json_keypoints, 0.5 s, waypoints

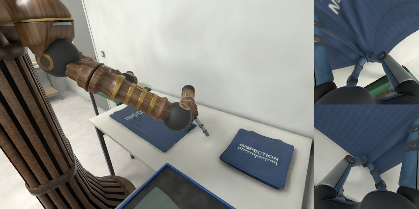R 697 -221 20, 1 0 -100, 98 18 1, 5, tips 0 -12 179, 143 0 161, 0 13 179, -146 0 158. L 582 388 20, 0 0 -100, -98 -19 0, 5, tips 0 11 179, 146 0 157, 1 -14 179, -146 0 157. Base. Camera 58 -861 694, 47 75 -47, 82 -57 -8
{"right": {"points": [695.9, -221.0, 139.5, 684.5, -223.3, 19.5, 708.7, -218.8, 19.6], "thumb": [0.0, -11.5, 178.8], "index": [142.6, 0.0, 160.7], "middle": [0.3, 12.7, 178.9], "ring": [-145.8, 0.0, 157.5]}, "left": {"points": [582.0, 387.9, 140.0, 569.3, 385.7, 20.0, 593.8, 390.4, 19.9], "thumb": [0.0, 10.5, 179.4], "index": [146.2, 0.0, 157.4], "middle": [0.7, -14.0, 179.4], "ring": [-146.4, 0.0, 157.2]}, "base": [0.0, 0.0, 0.000]}

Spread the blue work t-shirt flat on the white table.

{"right": {"points": [696.2, -220.7, 137.2, 686.5, -222.8, 17.2, 706.3, -219.2, 17.2], "thumb": [0.0, -1.0, 175.2], "index": [144.6, 0.0, 158.7], "middle": [0.5, -0.7, 173.6], "ring": [-144.1, 0.0, 159.7]}, "left": {"points": [581.7, 388.3, 136.5, 571.2, 386.5, 16.6, 590.9, 390.2, 16.5], "thumb": [0.0, -8.6, 169.7], "index": [140.7, 0.0, 161.9], "middle": [-0.2, 11.0, 165.1], "ring": [-140.9, 0.0, 161.7]}}
